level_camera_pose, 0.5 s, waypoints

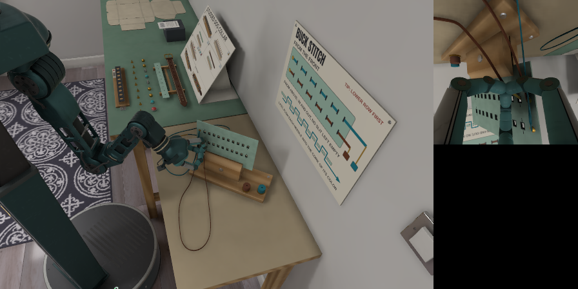R -14 775 669, 75 52 42, -11 -52 85, 0, tips 0 -8 136, 7 4 136, -8 4 136. Base. Camera 889, 3 74 67, 100 -4 0
R496694417575552542489448585000t500500500i500500500m500500500 B500500500

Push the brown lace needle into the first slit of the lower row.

R498689420573546551481443580000t500505497i494497496m507496495
